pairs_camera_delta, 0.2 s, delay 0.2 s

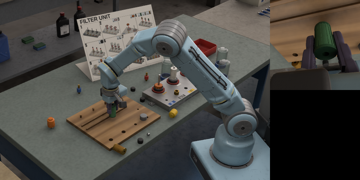R -100 83 1696, -4 83 55, 68 -38 62, 28. Base. Camera 1918, 4 -84 -55

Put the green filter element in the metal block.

position x=+59 y=-97 z=+5 rotation rx=-0.1 ry=+0.0 rz=+0.0 grip=-8 | base forward=+0 left=+0 turn_left=+0.0
